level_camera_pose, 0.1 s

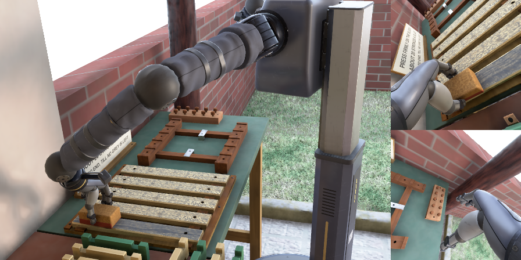R 113 406 1680, 0 100 0, -83 0 55, 96, tips 15 -12 123, 21 106 124, 4 106 125, -13 107 122, -28 104 102. L -295 651 986, -1 100 0, -29 0 -96, 48, tips 13 -14 124, 24 -77 125, 7 -77 125, -10 -43 56, -22 -42 51. Base. Camera 691, -2 39 92, 100 5 0
R528602670500600500417500555096t500500500i500500500m500500500r500500500l500500500 L426663496499600500471500404048t500500500i500500500m500500500r500500500l500500500 B500500500

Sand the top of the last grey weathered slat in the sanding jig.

L447665490500600500470500405032t506455485i498522495m499522493r500501500
